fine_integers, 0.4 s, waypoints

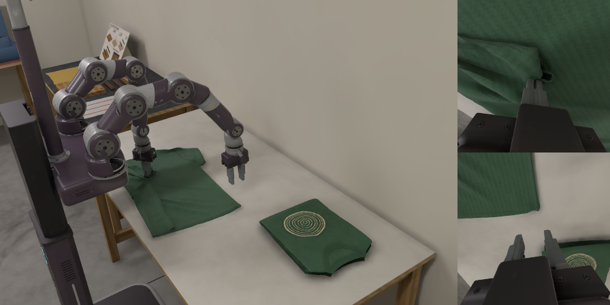R 523 -261 159, 0 0 -100, 100 0 0, 37. L 328 203 32, -1 0 -100, 65 -76 -1, 2. Base. Camera -257 -1529 1137, 44 74 -50, 84 -54 -6
52272,-26095,15902,22180,22183,33,3749,32799,20295,3192,-29453,-10828,125,240,0,0,0

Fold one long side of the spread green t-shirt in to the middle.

52274,-26107,15900,22186,22190,32,3749,32391,20106,3081,-29527,-10634,135,0,-12,-4,-1
